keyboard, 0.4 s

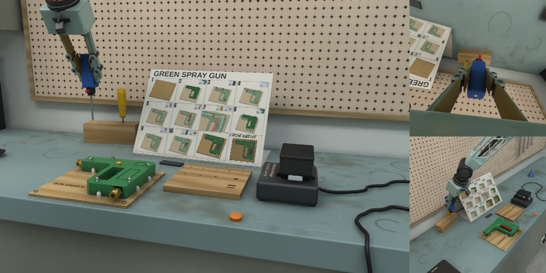R -374 94 1225, 9 85 51, -98 -1 19, 41. Camera 349, 0 24 97, 100 -1 0

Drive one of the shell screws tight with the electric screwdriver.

> d18 f4 s75 e14 x10
